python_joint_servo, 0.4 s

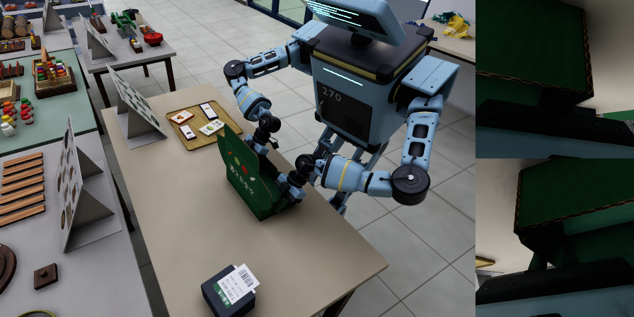R joints 94 35 -103 115 31 -80 101, 498 -140 53, 57 -7 -82, 15 99 2, 25. L joints 86 31 -93 104 30 -69 77, 539 99 35, 57 -8 -82, 14 99 0, 9. Torso joints 446. Base. Camera 1051 527 888, -45 -58 -68, -79 62 -1
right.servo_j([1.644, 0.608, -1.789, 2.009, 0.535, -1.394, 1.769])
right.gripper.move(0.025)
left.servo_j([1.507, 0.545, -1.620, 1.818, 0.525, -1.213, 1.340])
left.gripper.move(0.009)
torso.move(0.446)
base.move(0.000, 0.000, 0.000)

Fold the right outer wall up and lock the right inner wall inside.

right.servo_j([1.641, 0.608, -1.791, 1.994, 0.548, -1.393, 1.760])
right.gripper.move(0.021)
left.servo_j([1.505, 0.542, -1.621, 1.811, 0.523, -1.208, 1.339])
left.gripper.move(0.000)
